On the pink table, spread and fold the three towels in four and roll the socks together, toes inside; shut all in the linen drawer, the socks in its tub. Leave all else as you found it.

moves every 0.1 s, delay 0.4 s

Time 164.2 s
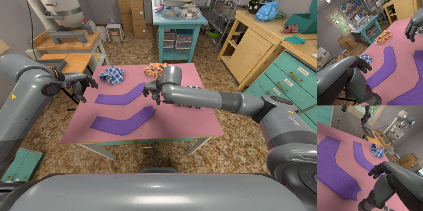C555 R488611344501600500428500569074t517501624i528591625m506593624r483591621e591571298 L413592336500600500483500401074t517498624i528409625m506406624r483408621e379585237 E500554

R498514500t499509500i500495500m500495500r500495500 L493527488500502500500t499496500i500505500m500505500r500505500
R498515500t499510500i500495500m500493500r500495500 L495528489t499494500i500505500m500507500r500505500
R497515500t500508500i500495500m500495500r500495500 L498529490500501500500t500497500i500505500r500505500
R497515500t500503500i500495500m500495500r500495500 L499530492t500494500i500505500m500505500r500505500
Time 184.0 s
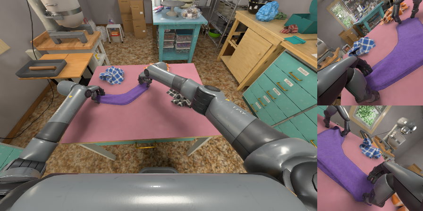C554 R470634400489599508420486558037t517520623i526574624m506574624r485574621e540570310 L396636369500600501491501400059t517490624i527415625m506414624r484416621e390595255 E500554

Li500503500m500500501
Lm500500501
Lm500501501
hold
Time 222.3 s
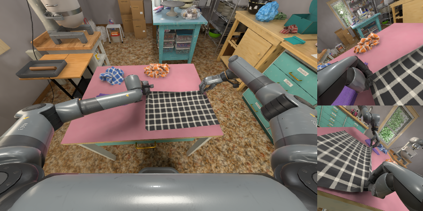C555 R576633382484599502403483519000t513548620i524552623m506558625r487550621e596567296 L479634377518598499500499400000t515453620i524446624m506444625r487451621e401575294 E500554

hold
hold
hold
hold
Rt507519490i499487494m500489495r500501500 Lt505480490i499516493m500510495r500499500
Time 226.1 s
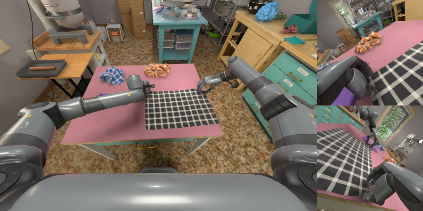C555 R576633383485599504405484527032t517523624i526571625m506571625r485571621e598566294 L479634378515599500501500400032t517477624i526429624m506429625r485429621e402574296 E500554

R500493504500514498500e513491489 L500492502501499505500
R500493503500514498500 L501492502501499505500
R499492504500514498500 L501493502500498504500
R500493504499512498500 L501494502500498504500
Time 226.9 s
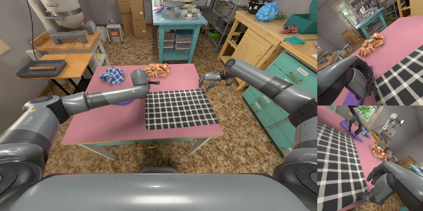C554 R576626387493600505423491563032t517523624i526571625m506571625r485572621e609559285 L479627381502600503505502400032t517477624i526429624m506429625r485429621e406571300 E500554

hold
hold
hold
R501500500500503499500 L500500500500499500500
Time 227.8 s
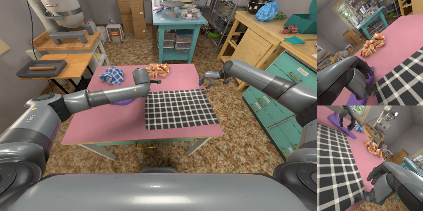C555 R576625387495600505431493572032t517523624i526571625m506571625r485572621e611557283 L479626381500600503507503400032t517477624i526429624m506429625r485429621e408571301 E500554

R500501501500516499500 L501503500500494500500
R500502501500516500500e502496498 L501504500500495500500
R500502501500517500500 L501504500500495500500
R500501501500517499500m500499500 L501504499500495500500t500499500
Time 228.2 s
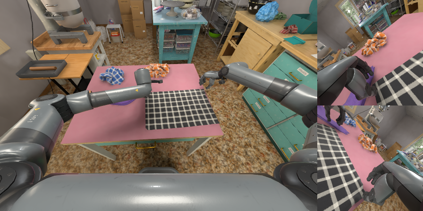C555 R577625388497600505447494585032t517523624i526571625m506571625r485571621e612555282 L480627381500600503513503401032t517477624i526429624m506429625r485429621e410572301 E500554

R499503500499516499500 L500504499500496501500
R500504500500516500500 L500505500500496500500
R500505500500517500500 L500505500500496500500
R500508500500517500500 L500505500500496500500
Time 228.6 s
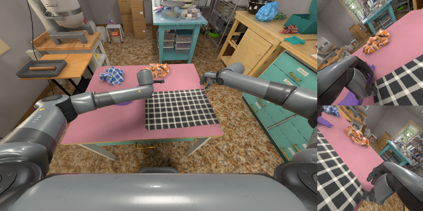C555 R577626388499600505470495595031t517523624i526570625m506571625r485571621e613555281 L480628381500600503522503402031t517477624i526430624m506430625r485430621e412574302 E500554

R499508501500515500500 L500505500501497500500
R500509500499512500500 L500505500501498500500
R500507500500509500500 L500504500500498500500
R500505499500507499500 L500503500
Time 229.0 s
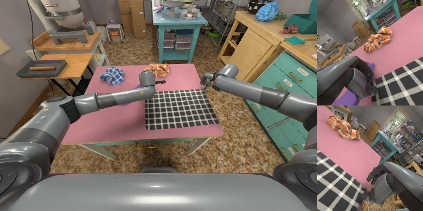C555 R577628388500600504494496600030t517523624i526570625m506570625r485571621e612559281 L480631381499600503528503404030t517477624i526430624m506430625r485430621e414575302 E500554

hold
R500501500 L500500499
R500500500500500500500
hold
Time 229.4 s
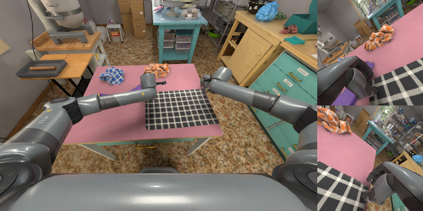C555 R577632389501600503512497599030t517523624i526570625m506570625r485571621e610563282 L480633381499600503531503405030t517477624i526430624m506430625r485430621e415576302 E500554

R500500500 L500500500
R500504500 L500504500
R500507500 L500507500
R500509500 L500509500
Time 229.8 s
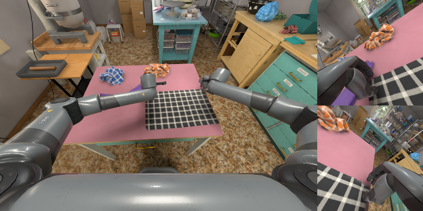C555 R577632388501600503514497599030t517523624i526570625m506570625r485571621e610563282 L480633381499600503531503405030t517477624i526430624m506430625r485430621e415576302 E500554

R500509500 L500509500
R500509500 L500509500
R500508500 L500508500
R500506500 L499508499
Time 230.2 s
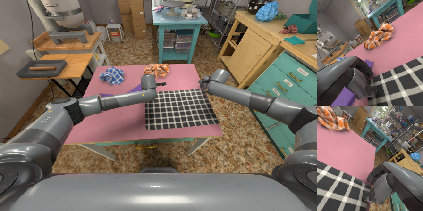C555 R577635389501600503514497599030t517523624i526570625m506570625r485571621e610565282 L480636381499600503531503405030t517477624i526430624m506430625r485430621e415577302 E500554

R500506500 L499507499
L499506500
hold
L499505501
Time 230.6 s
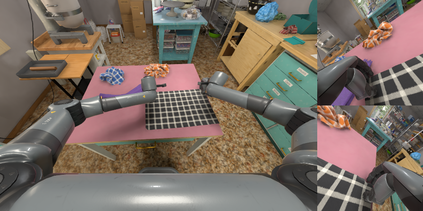C554 R577637389501600503514497599030t517524624i526570625m506570625r485571621e609566283 L480637382499600503531503405030t516476623i526430624m506430625r485430621e416578302 E500554

R501505500 Lt501501500
Rt500499499 Lt501502500
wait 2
R500504500
Rt500501501i500498500m500498500r500498500 Lt500499501i500502500m500502500r500502500
R500504500t500503500i500496499m500499500r501494500 Lt500497500m500501500r500505500
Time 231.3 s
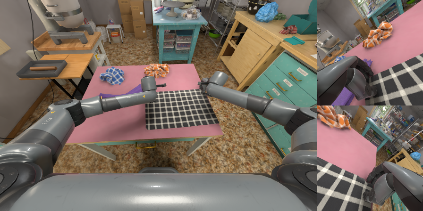C554 R577638389501600503514497599030t517523623i526570625m506570625r485571621e609566283 L480637382499600503531503405030t517477623i526430624m506430625r485430621e416578302 E500554

Rt501513498i499491498m500496499r501493500 Lt501488498i500506499m500504499r500505500
Rt502522494i499486496m500493498r501494500 Lt502478494i499511497m500506498r500505500
R500505501t503524492i499487496m500492497 Lt503475492i499513496m500508498
Rt502517494i499490497m500493498r500496500 L499503501t502480493i499511497m500507498r500503500
R500503500t501505499i500495499m500497500 L500502499t501493498i500505499r500503500
Rt500500501i500497500r500497500 L500503499t500499500i500502500m500502500r500504500
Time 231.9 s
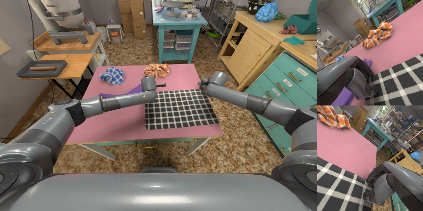C554 R577638389501600503514497599020t517529622i525563624m506567624r486564621e609567283 L481637381499600503531503405022t517472623i525434624m506433624r486434621e416578302 E500554

Rt500497502i500498501r500497500 Lt500503502i500501501m500500502r500504500
R500504500t500496502i500499501m500500501r500496500 L500504500t499506503i500500501
Rt500495502i500500501 Lt499507503r500502500
R500505499t500495502i500501501m500500501r500497500 L500505499i500499501m500500501r500503500
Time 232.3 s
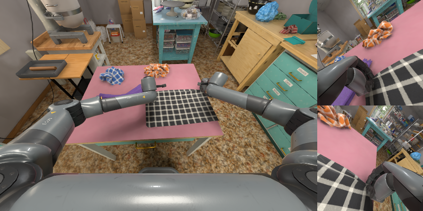C554 R577638389501600503514497599000t518542619i524557622m506560622r486560621e609567283 L480638381499600503531504405000t518456619i525441622m506440622r486438621e416579302 E500554

Ri500502501m500500501
Rt499495502i500503501m500501501r500501500 Lt500504502i500498501m500499501r500499500
Rt499493502i501506501m500502501r499506500 Lt500506502i500496501m500497501r500495500
Rt499492502i501507501m500503500r499508500 Lt500508502i500495501m500496501r499493500
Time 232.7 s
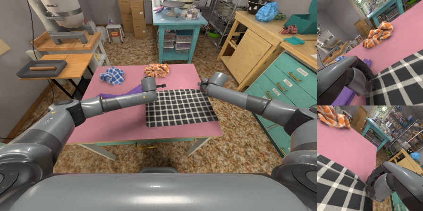C554 R577638389501600504514496599003t518539621i524556623m506560623r487556621e609567283 L480638382499600504531504405003t517461621i525442623m506440623r486442621e416579302 E500554

Rt499491502i501507501m500504500r499507500 Lt499509502i500495501
Rt499490503i501506501 L500505500t499510502i500495501m500496501
Rt499493503i500503501r500499500 Li500497501m500499501r500501500
Rt500499501i500498500m500498500r501494500 Lt499509502i500498501
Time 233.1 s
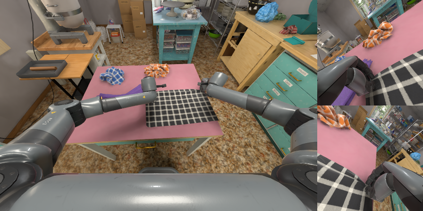C554 R577638389501600504514496599005t518538621i525558624m506561624r486559621e609567283 L480638382499600504531504405005t517462622i525441624m506440624r486440621e416579302 E500554

R500506498t501506498i499493498m500496499 Lt500502501i500499500r500504500
Rt501510497i499491498m500495499 L500505499t500496499i500502499m500501499r500504500
R500505500t501510497i499493498m500496499r500498500 Lt501490497i500505498m500503498
Rt502516494i499491497m500495499 Lt502482494i499510497m500505498r500502500
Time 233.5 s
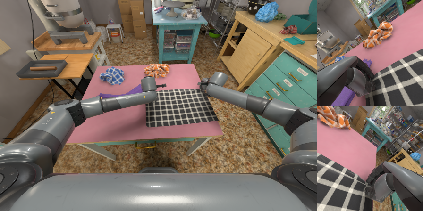C554 R577638389501600504513496599011t517536622i525564625m506564624r486563621e609567283 L480637382499600504531504405010t517465622i525438624m506438624r486437621e416579302 E500554

Rt502519492i499489496m500494498r500498500 L499504501t503475489i499514495m500507497
Rt503522490i499487495m500493498 Lt503479489i499513495m500506498
Rt504523488i499485494m500492497r500498500 L500504501t503478489i499514495m500506498r500501500
Rt504525487i499484493r500498500 Lr500502500
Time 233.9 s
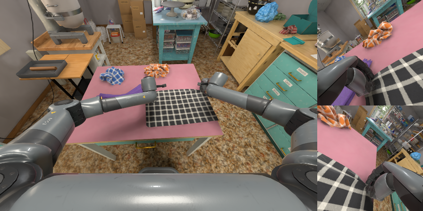C554 R577638389501600503513497599000t517541621i524557623m506559623r487557621e609567283 L480638381499600503531504405003t517460621i525441623m506440623r486441621e416579302 E500554

Rm500491496 L499505501i499515494m500506498
Rt504526487i499483493 L499505501t504479489m500507498r500502500
R500505501r500499500 Li499516494
Lt504478489
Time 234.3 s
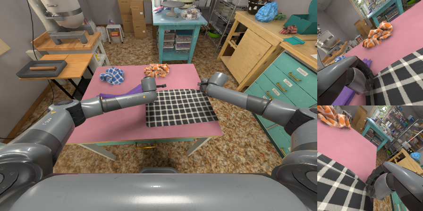C554 R577638389501600503513497599000t517542621i524557623m506558624r487555621e609567283 L480638382499600504531504405000t516454620i524442623m506442623r487443621e416579302 E500554

Lm500507497r500501500
Li499516493
Ri499483493r500499500 Lt505477488m500508497r500502500
L499505501
Rm500491497
Rt504527486 Li499517493
Ri499483492
Ri499482492m500491496
hold
L499504501
R501502499 L499501499
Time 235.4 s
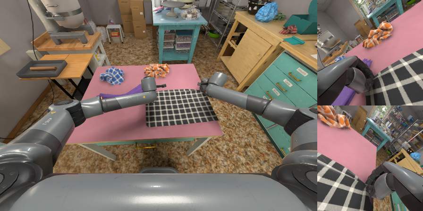C554 R577638389501600503514496599000t516543621i524556624m506557624r487553621e609567283 L480638382499600504531504405000t516454620i524443624m506443623r487447621e416579302 E500554

R501497497499499500500 L500497498499501501500
R501491495499498501500r500499500 L500491495499502500500m500509496
R501484492500497501500 L500484492500503500500
R501479490500496500500 L501481489500504500500
R502479489500496500500 L501480488500505500500
R501480488500495500500 L501481488499505500500
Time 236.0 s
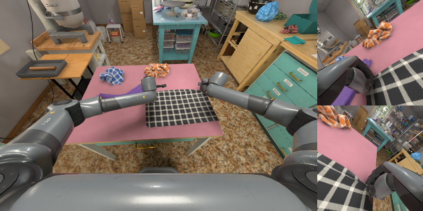C555 R577636387501600502512498599000t515543621i524556624m506557624r487552621e610565281 L480636379499600503529503404000t516454620i524443624m506443624r487447621e414578300 E500554

R501481486500495500500 L501481487499506500500
R502481486500495501500 L502481485500506500500
R502482485501494501500 L502483483501506500500e488491497
R501483484501494500500 L502483484501506500500
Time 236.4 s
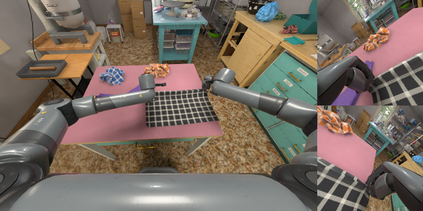C555 R577628382501600503505497600000t515543621i524556624m506557624r487552621e615559277 L481627375499600503522503403000t516454620i524443624m506443624r487447621e410575300 E500554

R502484484501494500500 L502483484501507500500
R502485483501494501500 L502485482501507500500t505477487i499518492r500501500
R502485482501494501500 L501486482501507500500
R502486481501493500500 L501486481502508500500
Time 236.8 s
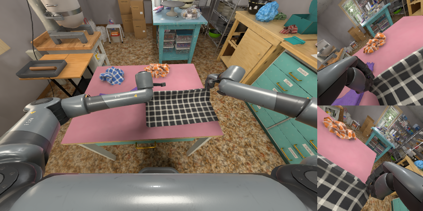C554 R578619376500600505497495600000t515543621i524556624m506557624r487552621e619552270 L482619368499600504513504401000t516453620i524443624m506443624r487447621e404572298 E500554

R502488480501493500500 L502488479502508500500
R502492479501493500500 L502492478501508500500
R502496479500492500500 L502496478500509500500
R502501478500492500500 L503501477500509500500e489495492
